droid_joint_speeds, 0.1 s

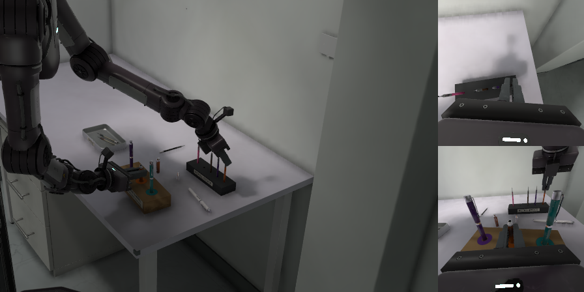R joints -3 6 -74 57 45 17 -154, 349 96 75, 84 50 -21, 51 -86 0, 10. L joints 25 5 -44 60 10 -57 47, 612 75 110, 51 11 -85, 21 -98 0, 5. Torso joints 900. Base. Camera 204 -1387 998, 22 85 -48, 97 -22 6

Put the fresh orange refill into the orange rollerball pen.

[0.00, 0.00, 0.00, 0.00, 0.00, 0.00, 0.00, 1.00, -0.13, 0.17, 0.13, 0.58, -0.13, -0.30, -0.12, 1.00, 0.000, 0.000, 0.000, 0.00]
